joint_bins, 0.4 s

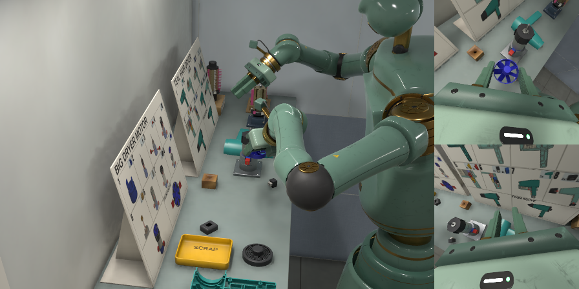R joints 43 61 -22 130 -144 76 0, 540 -245 178, 69 38 -61, 48 -88 0, 24. L joints 92 49 -87 135 -138 60 17, 450 47 134, 35 -61 -71, -87 -50 0, 51. Torso joints 225. Base. Camera 384 1412 851, 11 -88 -46, -99 -14 3

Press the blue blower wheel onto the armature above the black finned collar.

128 128 128 128 127 128 128 56 145 81 131 108 122 150 149 95 128 128 128 128
